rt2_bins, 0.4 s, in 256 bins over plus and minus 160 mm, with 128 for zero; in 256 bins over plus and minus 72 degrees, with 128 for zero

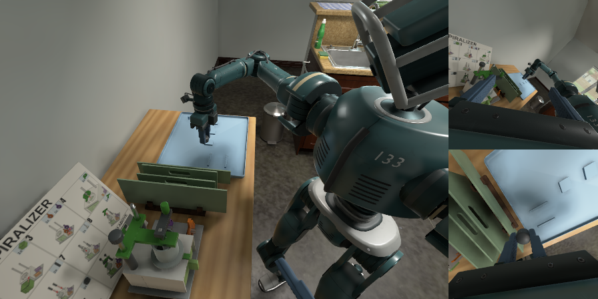R 292 -426 184, 1 0 -100, -77 -63 -1, 25. L 483 134 423, -7 -99 -10, -91 2 42, 110. Base. Camera 537 190 715, -35 -66 -66, -89 46 1

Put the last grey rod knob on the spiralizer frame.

0 194 183 156 128 128 151 255 128 128 128 128 128 128 0 128 128 128
